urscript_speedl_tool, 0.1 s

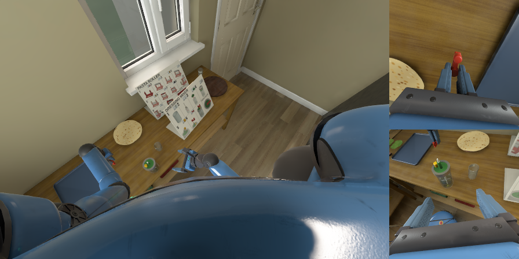R -93 748 196, -74 64 18, 24 0 97, 94. L -555 877 231, -5 100 5, -66 0 -75, 17. Base. Camera 956, 0 89 46, 100 0 0

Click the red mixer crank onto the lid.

speedl(in_tool([0.000, 0.000, 0.000, 0.00, 0.00, 0.00]), a=5) # right
rq_move(0) # right
speedl(in_tool([0.072, -0.074, -0.195, 0.01, -0.26, 0.00]), a=5) # left
rq_move(254) # left
set_base([0.000, 0.000, 0.00])
